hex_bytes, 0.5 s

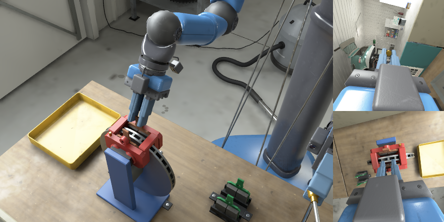R -70 654 566, -28 87 -41, -82 0 57, 17. L 233 500 283, -60 0 -80, 0 100 0, 14. Base. Camera 1727, 0 74 67, 100 0 0

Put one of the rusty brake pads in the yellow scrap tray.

916804630800800800FFD800800800800800800FF6800800800
